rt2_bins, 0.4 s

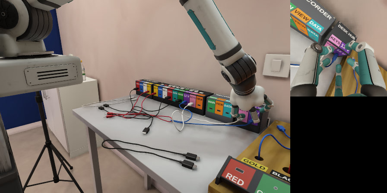R 661 -407 100, 72 2 -70, -19 -96 -22, 51, tips 0 -33 147, 40 -13 148, 19 27 147, -20 28 147, -32 -10 147. Base. Camera -31 -608 350, 63 72 -29, 75 -66 -3

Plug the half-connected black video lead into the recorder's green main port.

0 102 155 140 128 127 91 166 128 128 128 113 133 127 128 128 128 128 128 128 128 128 128 128 128 128
